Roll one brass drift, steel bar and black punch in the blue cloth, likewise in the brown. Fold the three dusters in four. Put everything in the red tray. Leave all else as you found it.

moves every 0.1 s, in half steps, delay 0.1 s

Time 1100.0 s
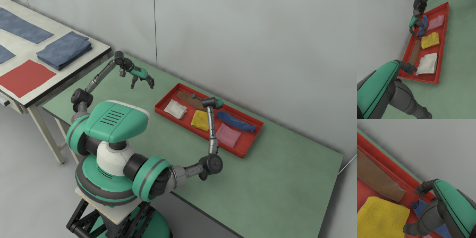C548 R556792533505600509549490587081t515499625i524596626m506595625r490540566l478539559e544775427 L452759546500600501401500490096t515511623i524396625m506396626r490460566l479461560e369766525

R489456475495496503500i500504499
R487456468495496503500
R488460462495496503500
R486460459495494503500
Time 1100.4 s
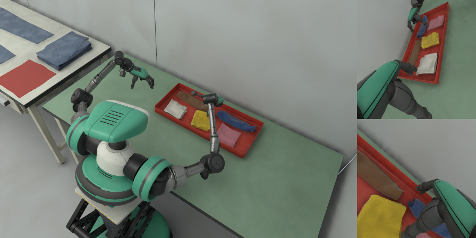C548 R554783529503600506546494588096t515490624i524603625m507604625r490540566l478539559e546771426 L452759546500600501401500490096t515511623i524396625m506396626r490460566l479461560e369766525

R485462457495494503500
R483464456495496503500
R481466456495496503500
R482468458495496503500
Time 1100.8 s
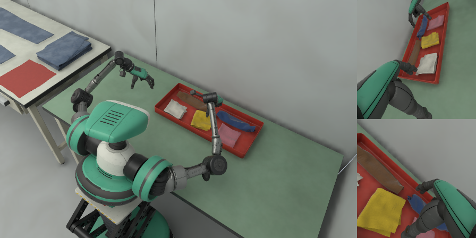C548 R551776520501600503543497590096t515490624i524604625m507604625r490540566l478539559e548769422 L452759546500600500401500490096t515511623i524396625m506396626r490460566l479461560e369766525

R484470459495494503500
R484472459497492501500
R485472457500490500500
R485474457500490500500
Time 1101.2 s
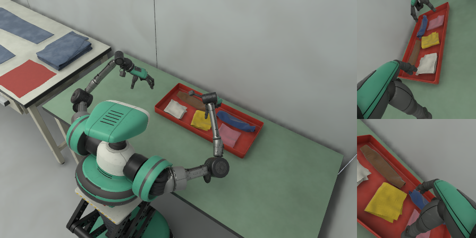C548 R548770512500600500540500592096t515490624i524604625m507604625r490540566l478539559e550767419 L452759546500600500401500490096t515511623i524396625m506396626r490460566l479461560e369766525

R485474457499492502500
R483476456497492501500
R484478452498492499500
R484480452500490500500e511492468
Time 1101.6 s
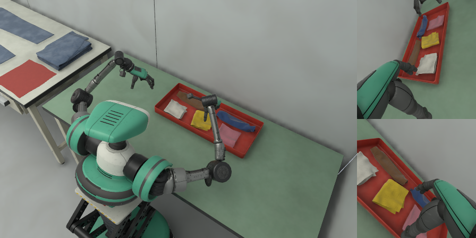C548 R545765503500600500534500594096t515490624i524604625m507604625r490540566l478539559e552767413 L452759546500600500401500490096t515511623i524396625m506396626r490460566l479461560e369766525

R484482452500492500500
R485482457500492500500
R487484464499494502500
R489490469497494501500 L498498499
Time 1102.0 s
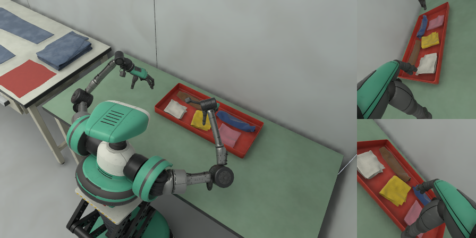C548 R542761494500600501528499596096t515490624i524604625m507604625r490540566l478539559e554766407 L452759546500600500401500490096t515511623i524396625m506396626r490460566l479461560e369766526

R493494477
R495496484500496500500
R497496490
hold
